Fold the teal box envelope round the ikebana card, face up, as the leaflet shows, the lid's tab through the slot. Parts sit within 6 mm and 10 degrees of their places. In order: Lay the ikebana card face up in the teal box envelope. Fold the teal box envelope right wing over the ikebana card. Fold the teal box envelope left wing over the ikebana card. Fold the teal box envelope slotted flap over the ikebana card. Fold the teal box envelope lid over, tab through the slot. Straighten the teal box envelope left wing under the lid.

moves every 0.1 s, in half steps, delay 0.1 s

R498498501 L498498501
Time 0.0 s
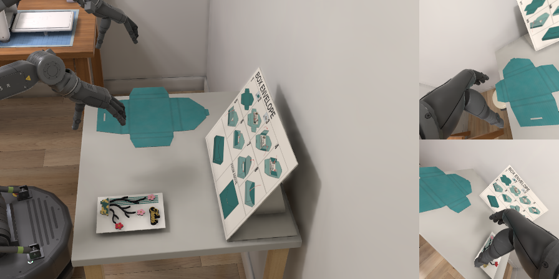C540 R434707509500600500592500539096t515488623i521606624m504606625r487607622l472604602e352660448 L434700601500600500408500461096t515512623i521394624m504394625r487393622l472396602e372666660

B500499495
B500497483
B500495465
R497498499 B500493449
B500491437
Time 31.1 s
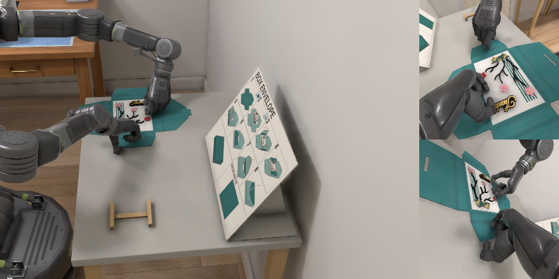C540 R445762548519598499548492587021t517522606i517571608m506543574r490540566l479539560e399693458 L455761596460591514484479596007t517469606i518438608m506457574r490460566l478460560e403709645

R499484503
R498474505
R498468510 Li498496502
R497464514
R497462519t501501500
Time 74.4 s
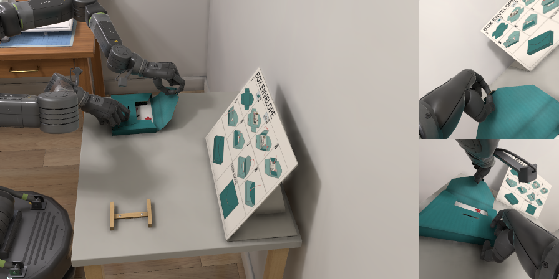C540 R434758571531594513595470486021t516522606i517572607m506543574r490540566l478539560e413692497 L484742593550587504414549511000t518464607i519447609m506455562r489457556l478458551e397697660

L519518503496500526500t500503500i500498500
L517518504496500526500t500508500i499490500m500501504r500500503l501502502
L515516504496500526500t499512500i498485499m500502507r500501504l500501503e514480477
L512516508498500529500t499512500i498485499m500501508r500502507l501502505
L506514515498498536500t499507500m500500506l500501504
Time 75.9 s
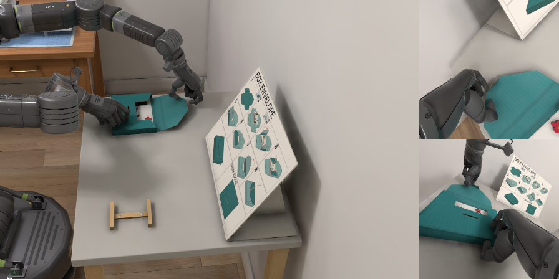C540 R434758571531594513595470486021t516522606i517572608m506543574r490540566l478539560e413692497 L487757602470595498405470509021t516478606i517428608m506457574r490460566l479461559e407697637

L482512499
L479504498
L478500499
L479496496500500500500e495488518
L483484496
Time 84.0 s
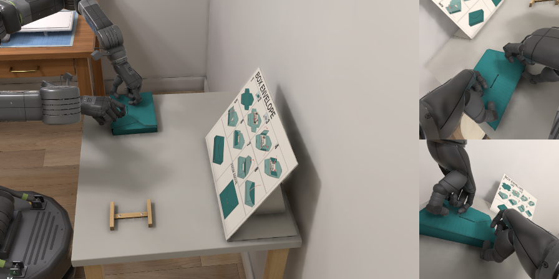C540 R434753569546588510589454494020t517522606i517572607m506543574r490540566l478539560e413688499 L436754595477596488411483542021t516478606i517428607m506457574r490460566l479461559e383695677

R527492466496480535500t500499500
R531496467496480535500
R539500463496482535500
R543506464497482532500
R546512465497484528500
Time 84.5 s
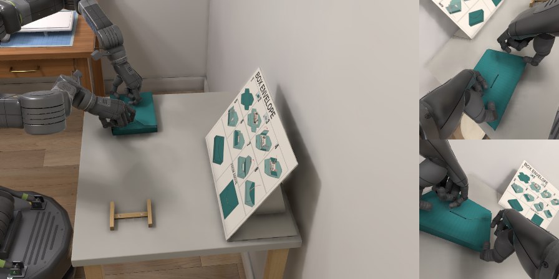C540 R441754561519598512598480509021t517521606i517572607m506543574r490540566l478539560e408680480 L436754595477597488411483542021t516478606i517428608m506457574r490460566l479461559e383695677

R540518472498486525500
R530526485
R519528494501496506500
R506524504
R500510511
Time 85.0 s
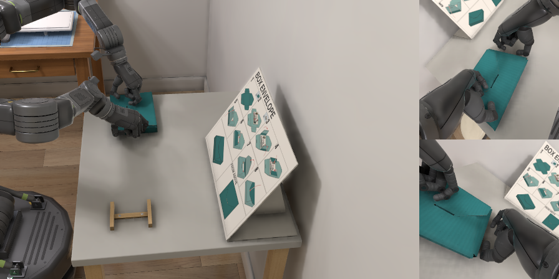C540 R447760558506599512598492516021t517521606i517572607m506543574r490540566l478539560e407682476 L436754595476596488411483542021t516478606i517428608m506457574r490460566l479461559e383695677

R497500512 L497502499
R496498511
R497498508
R497498508
R498498505 Li499497501
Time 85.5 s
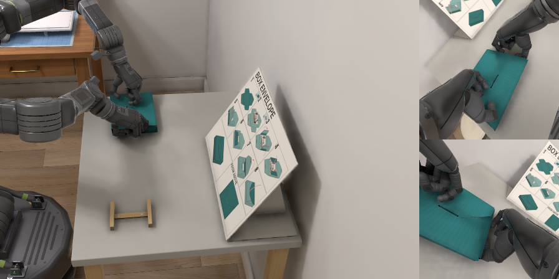C540 R447760560506599512598492516021t517521606i517572607m506543574r490540566l478539560e408683478 L436754595476596488411483542021t516478606i517428608m506457574r490460566l479461559e383695677

Rt500501500
R499498492
R500498485
hold
hold
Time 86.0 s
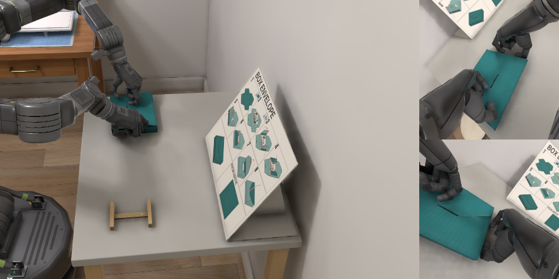C540 R447760559506599512598492516020t517522606i517572607m506543574r490540566l478539560e408683477 L436754595476596488411483542021t516478606i517428608m506457574r490460566l479461559e383695677

hold
L497488499
L498476501500504500500
L497464514500514496500
R499496498 L495462528500528491500i500502499
L494464540499536487500
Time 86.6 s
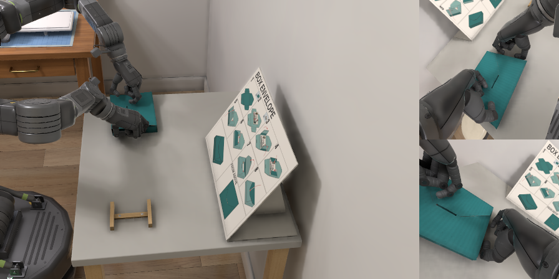C540 R447760559506599512598492516020t517522606i517572607m506543574r490540566l478539560e408683477 L436750597477597490413484547022t516478606i516425609m506457574r490460566l479461559e380693679

L495468544499538487500e466494526
L497476547499538487500
L497484547501538487500
L498492549501540487500
L500494550501540487500
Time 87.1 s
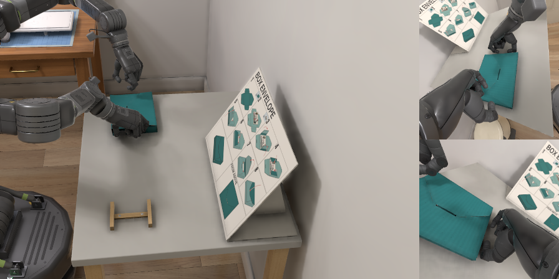C540 R447760559507599512598492516020t517522606i517572607m506543574r490540566l478539560e407683477 L436745608485599495430493571021t516478606i517428608m506457574r490460566l479461559e372694685

L501496552499540487500
L500496550499538487500
L500496550501538487500
L500496550500538485500
L500496550500538485500
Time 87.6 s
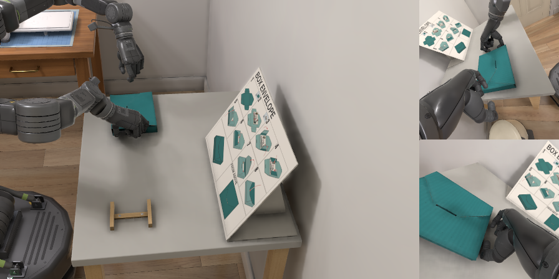C540 R447760559506599512598492516020t517522606i517572607m506543574r490540566l478539560e407683477 L437744621495600498456499590021t516478606i517428608m506457574r490460566l479461559e366697688

L499496548499536487500
L498496531500524491500
L499498513501512497500
L498498501
hold
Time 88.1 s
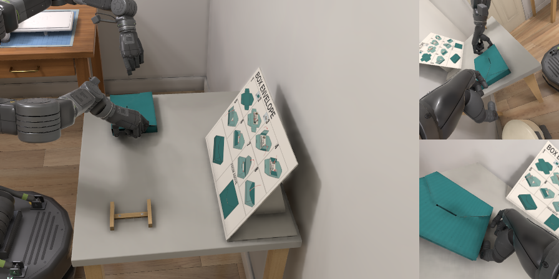C540 R447760559507599512598492516020t517522606i517572607m506543574r490540566l478539560e407683477 L437744629502600498475503597021t516478606i517428608m506457574r490460566l479461559e365698689

hold
Lt500501501i500498501m500500501
Lt501510510i499486506m499498511r500500506l500501501
Lt501528514i501465506m498474534r499491529l501502514
Lt500544506i503457502m497435538r495454548l497481540
Lt498544493i505463494m499421520r495424536l492438539
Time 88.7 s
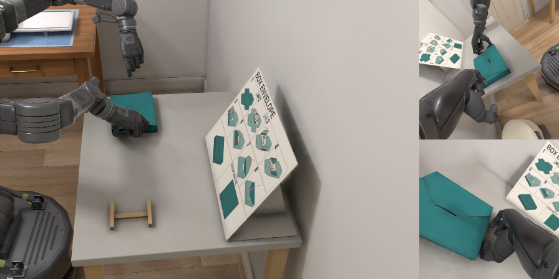C540 R447760559506599512598492516020t517522606i517572607m506543574r490540566l478539560e407683477 L437744629502600498475502597058t517497619i516402615m505444600r489457586l479463568e365698689

Lt497530487i504479493m500443501r499426510l488417509
Lt499514490i502488494l494438487
Lm500490495r503484493l499473483
Lt500502497m500494497r501490494l501491491
R496488500500500504500 L497504497l500495495
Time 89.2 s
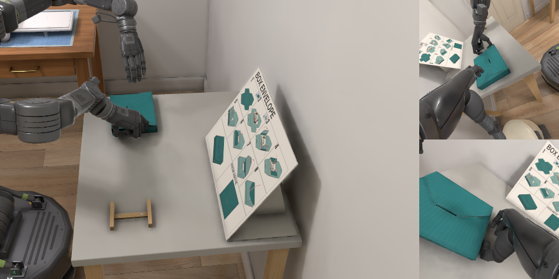C540 R447760559506599512598492516020t517522606i517572607m506543574r490540566l478539560e407683477 L437744629502600498475502597096t515535608i521371607m504372609r488375608l469379588e365698689

R494472501499500512500 L494516496e498498501
R487460510496500517500 L489526494
R474464525497500519500 L487528495
R465476539497500519500 L487530495
R463486545497500519500 L489528496
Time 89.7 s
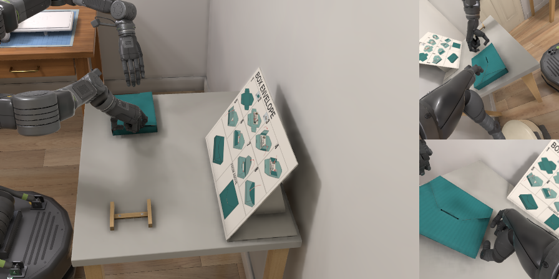C540 R444754562496599510599503516020t517522606i517572607m506543574r490540566l478539560e407677481 L435749628502600498475502597096t515536606i521370607m504370608r488369604l469376584e364699690

R466494543497500514500 L491526495
R470504535e508492538 L492520497
R477510523e507500530 L495514498
R487508510 L497510497
R496506502 L498506496
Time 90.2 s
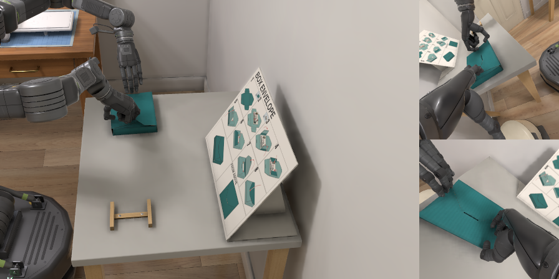C540 R437754571488599508598511516020t517522606i517572607m506543574r490540566l478539560e409676488 L434755628502600498475502597096t515536606i521370607m504370608r488369604l469376584e363700690

R499506498 L498504496
R499506498
L497498499
hold
Ri500501501
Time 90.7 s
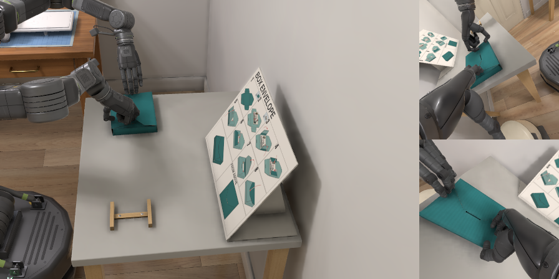C540 R437756571488599509598510516020t517522606i517572607m506543574r490540566l478539560e409677489 L434756628502600498475502597096t515536606i521370607m504370608r488369604l469376584e363701690

hold
Rt500499500
L499500503
Ri500500501 L498502505
L497506508
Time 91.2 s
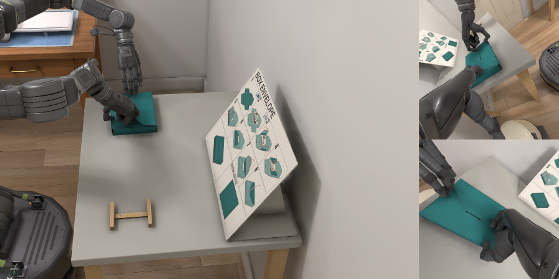C540 R437756571488599509598510516021t517522606i517572607m506543574r490540566l478539560e409677489 L434756628502600498475502597096t515536606i521370607m504370608r488369604l469376584e363701690

L496506506
R497502499i500501501
L497500503
L498500505m500502501
L499498507
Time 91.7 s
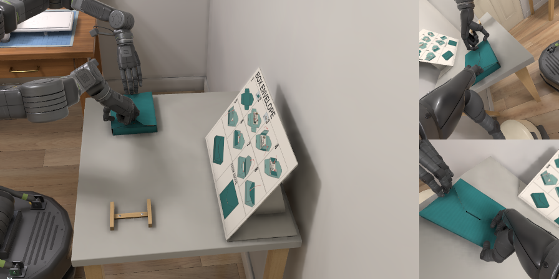C540 R437756571488599509598510516021t517522606i517572607m506543574r490540566l478539560e409677489 L434757630502600498475503597096t515536606i521370607m504368607r488369604l469376584e362701690

L498498505
Lm500503502
Ri499501502
Lm500503502
hold
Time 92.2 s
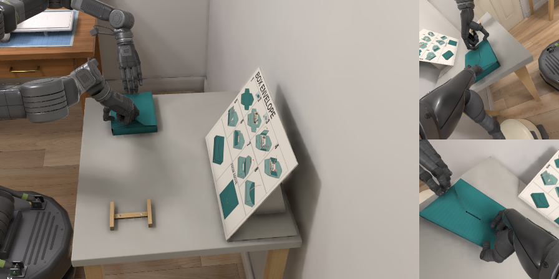C540 R437756571489599509598510516021t517522606i517572608m506543574r490540566l478539560e409677489 L434757630502600498475503597096t515536606i521370607m504369608r488369604l469376584e361701691

L499496498m500503502
L499490498
L503486492m500504502
Ri499502501 L508488483m500502500
L510496483m500499499
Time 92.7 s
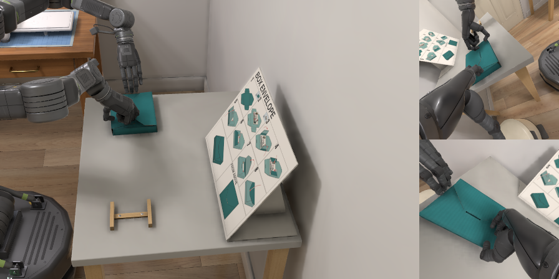C540 R437756571489599509598510516021t517522606i517571608m506543574r490540566l478539560e409677489 L434756629502600498475502597096t515536606i521370607m504372609r488369604l469376584e362701690

L506504489m500497499
L500508496
Ri499502500 L497508499
L498506501
L498508501
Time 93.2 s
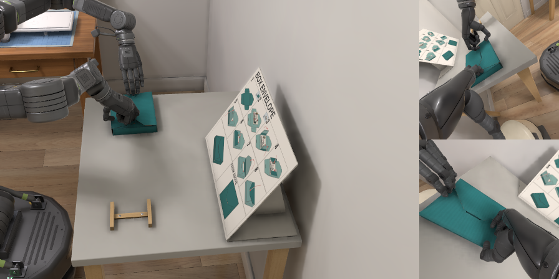C540 R437756571488599509598510516021t517522606i517572607m506543574r490540566l478539560e409677489 L435757628502600498475503597096t515536606i521370607m504369608r488369604l469376584e364701690

R499500498 L497508503
L497506503
L496504506m500503501
L496502506
L496502506i501501501m500505502r500502502
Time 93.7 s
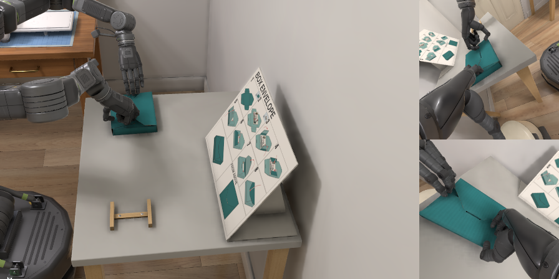C540 R437756571488599509598510516021t517522606i517572607m506543574r490540566l478539560e409677489 L435758629503600497475504597096t515536606i521369606m504367606r488368603l469376584e363702690

hold
Li501502502m500505503
Ri500501501 Lm500505503
Lm500505503r500500499
Lm500505503
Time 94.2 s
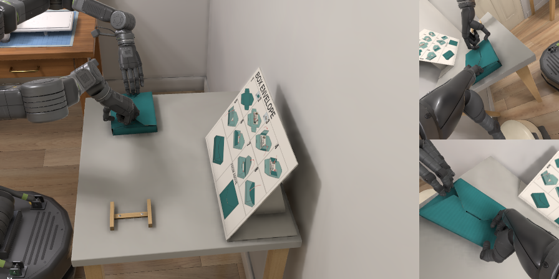C540 R437756571488599509598510516021t517522606i517572607m506543574r490540566l478539560e409677489 L435758630503600497475504597096t515536606i521370607m504369607r488370605l469376584e362702690

Ri499501502 Lm500505503
Li500501501
Lm500504503
Lm500504503
Li500501500
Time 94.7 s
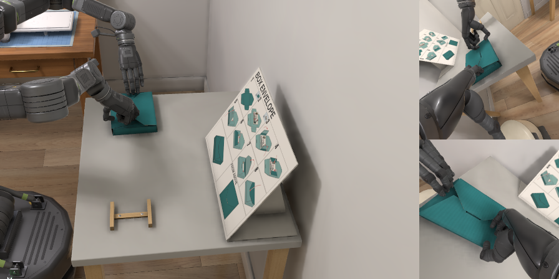C540 R437756571488599509598510516021t517522606i517572608m506543574r490540566l478539560e409677489 L435758630503600497475504597096t515536606i521371608m504370608r488370604l469376584e362702690

hold
Ri500502500 L499502498
L498502496m500503502
Li500499499
L499500494
L499498494i500499500m500502502
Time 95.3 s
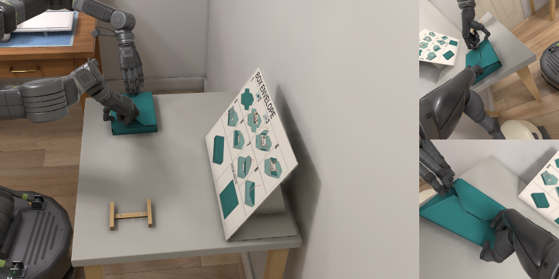C540 R437756571488599509598510516021t517522606i517572608m506543574r490540566l478539560e409677489 L435758630503600497475504597096t515536606i521371607m504371609r488370604l469376584e363702690

R499496498 L498494495
R499494498i499501501 L497492497
R499492498 L497488499m500501501
R498488496 L497484499
R498482496i500499499 L498478501m501500500
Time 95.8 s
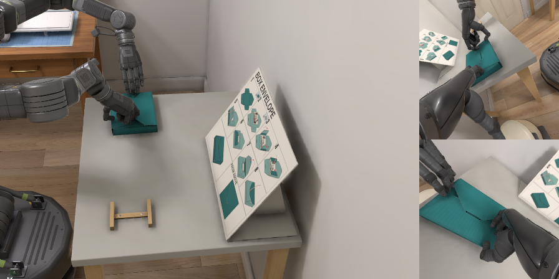C540 R437755571488599509598511516022t517522606i516574609m506543574r490540566l478539560e409676488 L435757629502600498475503597096t515536606i521370607m504371610r488370604l469376584e363701690

R498478496 L498474501m501499499
R498476496 L498474501m500498498
R498482496i500499500 L498480501
hold
L499496498
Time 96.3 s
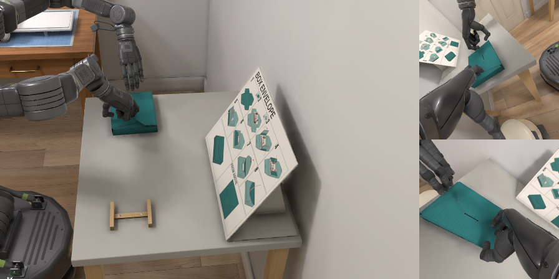C540 R437751570488599509598510516021t517521606i517572608m506543574r490540566l478539560e408674487 L435752630502600498475502597096t515536606i521370607m504370608r488370604l469376584e362700690

hold
hold
R498474486t499497500i499504500 L492470508e493486505
R497450473t498491505i498510505 L485444520e482478510
R498432455t498490508i499509508 L476422535e469474514
R497432443i499506506 L467420545
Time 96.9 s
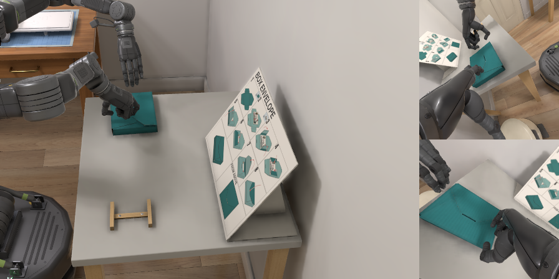C540 R437746567488599509598510516030t515516609i515579611m506543574r490540566l478539560e406670482 L434746632502600498475502597096t515536606i521370607m504370608r488370604l469376584e359697692

R498436431i500504503 L462422554
R500440419t499498502 L463430555
R502438414t500498501 L476452539
R501442417i500500501
R499460444 L496494502
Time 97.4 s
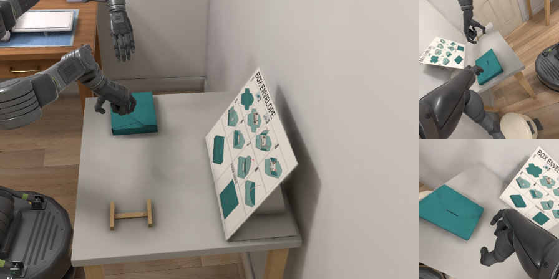C540 R437731550488599509598510516039t514509615i515584616m506543574r490540566l478539560e396665464 L426731643503600498475503597096t515536606i521370607m504370608r488370604l469376584e351694695

hold
hold
hold
hold
hold
